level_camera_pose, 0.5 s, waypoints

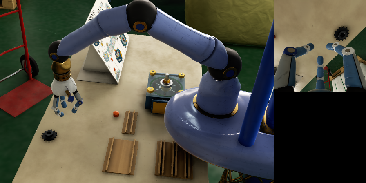R -229 895 1031, 2 100 0, -100 2 8, 38, tips 0 -27 146, 24 13 147, -23 14 147. Base. Camera 980, 3 61 79, 100 -4 0
R443724508502600500400502508038t500500500i500500500m500500500 B500500500

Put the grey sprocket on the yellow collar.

R428735493500600499400500508038t500500501
